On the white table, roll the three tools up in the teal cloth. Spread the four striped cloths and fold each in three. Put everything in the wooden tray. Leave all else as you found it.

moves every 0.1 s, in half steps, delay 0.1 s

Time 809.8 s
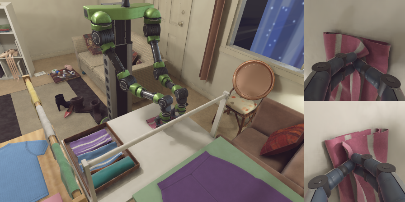C536 R526742508472588537451453574000t500493646i512503648m488505647e461687550 L555742533472588537555547431000t500507647i512495648m488495648e523689601

R497500502
hold
hold
R496500501
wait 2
R497502500499500498500 L501502494499500498500
R500504497498500497500 L504504492496500498500
R501504494493500495500 L506504488495500497500
R502504493492500493500i500491496 L507506487493500495500m500508496
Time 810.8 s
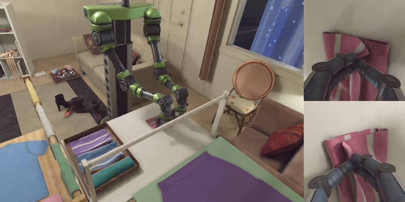C536 R526742507473589536450454574000t500493646i512503648m488505647e460688551 L556742533473589536555545430000t500507647i512495648m488495648e523689601

R502504493492500493500t500507496i500495496m500495497 L507504487492500493500t500492496i500506497m500505497
R502504493491500492500t500503498i500499498m500499499 L506504488489500493500t500497498i500502498m500502498
R502502493489500493500t500493499i500509499m500508499 L505502491489500493500t500507499i500492499m500493499
R502502493488500492500t500498499i500504499m500503499 L504502492488500492500t500502499i500498499m500498499
